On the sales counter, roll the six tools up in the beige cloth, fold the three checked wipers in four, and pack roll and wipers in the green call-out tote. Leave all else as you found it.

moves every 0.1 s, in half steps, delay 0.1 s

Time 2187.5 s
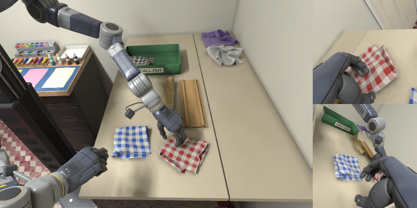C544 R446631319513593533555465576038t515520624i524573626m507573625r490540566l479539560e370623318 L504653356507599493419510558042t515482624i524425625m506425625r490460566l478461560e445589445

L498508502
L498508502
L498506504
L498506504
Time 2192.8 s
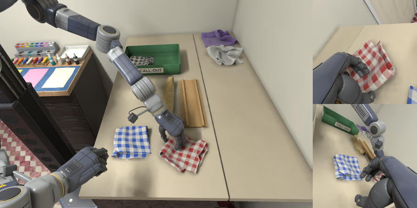C544 R446631319513593533555465576038t515520624i524573626m507573625r490540566l479539560e370623318 L504657356503600496419505558036t516479625i524429626m506428625r490460566l478461560e443589440

L496506506t500495500i500507499m500505500
Lt500495500m500505500
Lt500495500i500505500m500505500
Lt500495500i500505500m500504500
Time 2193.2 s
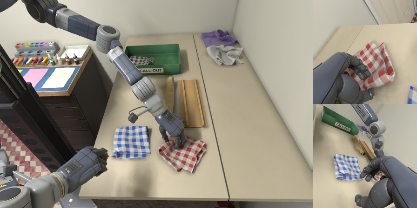C544 R446631319513593533555465576038t515520624i524573626m507573625r490540566l479539560e370623318 L504657356503600496419505558025t515474625i524436625m506434625r490460566l478461560e443589440

Lt500495499m500504500
Lt500495500i500505500m500504501
L496508506t500495500i500505500m500504501
Lt500495500i500505500m500505500
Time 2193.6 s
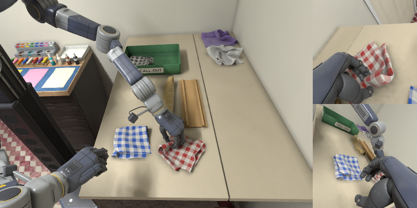C544 R446631319513593533555465576038t515520624i524573626m507573625r490540566l479539560e370623318 L504657356503600496419505558016t515470624i524440625m507438625r490460566l478461560e443589440

L494508506t500493500i500507500m500506500
Lt500492499i499507499
L496508506t500492499m500506500
Lt501496499i499502499m500506500
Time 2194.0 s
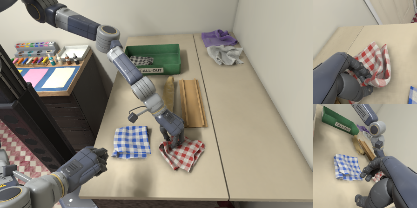C544 R446631319513593533555465576038t515520624i524573626m507573625r490540566l479539560e370623318 L504657356503600496419505558008t514467626i524445626m507444626r490460566l478461560e443589440

Lm500506499
L496508504t501495499i500502499m499502499
Lt502489497i499506498m499504498r500500499l500500499
L494506506t502482494i498508497m499506496r500500497l500500497
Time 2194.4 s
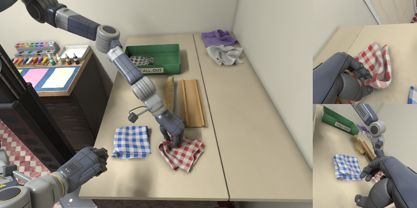C544 R446631319513593533555465576038t515520624i524573626m507573625r490540566l479539560e370623318 L504657356503600496419505558006t514467625i524446626m507447626r490460566l478461560e443589440

Lt503477492i497510496m499509495l501500497
Lr500500497
L498506504r500500497l501499498
Lt504480493l501500498
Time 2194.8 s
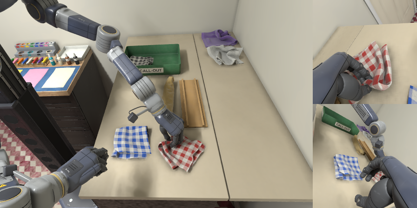C544 R446631319513593533555465576038t515520624i524573626m507573625r490540566l479539560e370623318 L504657356503600496419504558002t513464625i523447625m506448625r490460563l479461557e443589440

Lr500500497l500500498
Lr500500497l500500498
Ll500500498
L496508504r500499497l500499498
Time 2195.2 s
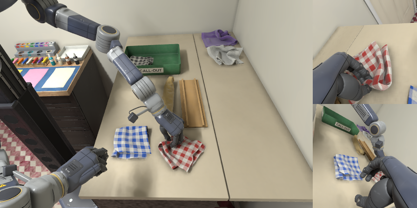C544 R446631319513593533555465576038t515520624i524573626m507573625r490540566l479539560e370623318 L504657356503600496419504558001t513464625i523447625m506448625r490460559l479460554e443589440

Ll500499498
L496506504
Lr500499499l500499499
Ll500499499
Lr499499499
Lr499499499
hold
Lr500499499
L496508504
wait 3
L498506504
hold
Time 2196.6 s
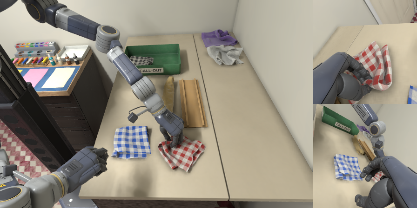C544 R446631319513593533555465576038t515520624i524573626m507573625r490540566l479539560e370623318 L504657356503600496419505558001t513464625i523447625m506448625r490457556l478458551e443589440

L496508504
hold
hold
L496506504
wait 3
L498502504500500500500
L498504504
